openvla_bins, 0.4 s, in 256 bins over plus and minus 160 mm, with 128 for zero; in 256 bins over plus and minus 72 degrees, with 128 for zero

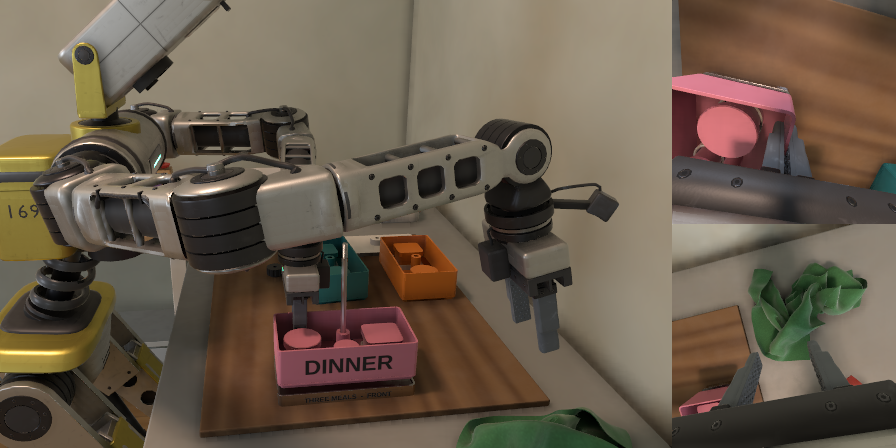R 225 115 658, 23 90 36, 15 33 -93, 56. L -57 166 903, -2 94 34, -15 -34 93, 3. Base. Camera 1310, 2 -94 -34

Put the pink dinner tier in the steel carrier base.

128 128 128 128 128 128 130 127 137 131 128 128 128 0 128 128 128
